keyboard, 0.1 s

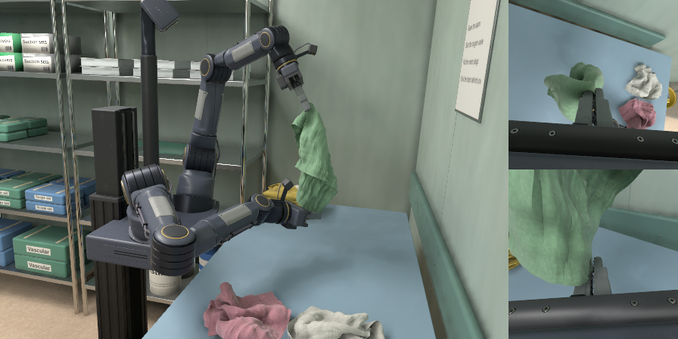R 204 438 1224, 84 22 50, 51 0 -86, 2. L 155 111 1233, 44 86 -27, -15 -22 -96, 2. Base. Camera 1409, 1 24 97, 100 -3 0

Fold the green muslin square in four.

R> x2 L> z3
